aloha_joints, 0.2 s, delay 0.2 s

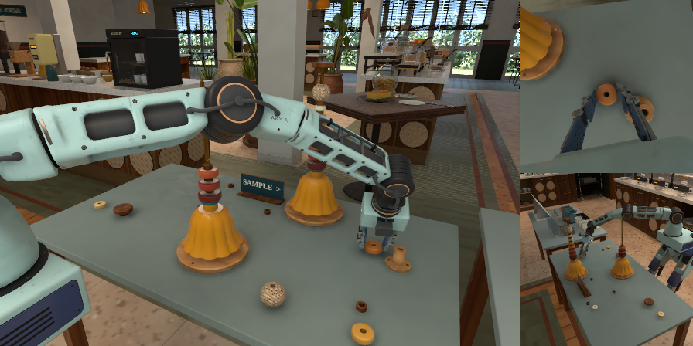R joints 31 80 -27 44 66 54 -86, 677 -406 31, 48 12 -87, 25 -97 0, 45. Torso joints 331. Base. Camera -106 -493 524, 81 44 -38, 48 -88 0
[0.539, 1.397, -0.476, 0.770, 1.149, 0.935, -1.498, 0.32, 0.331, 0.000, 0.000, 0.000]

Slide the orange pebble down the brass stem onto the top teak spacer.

[0.502, 1.227, -0.520, 0.882, 1.126, 1.064, -1.566, 0.26, 0.331, 0.000, 0.000, 0.000]
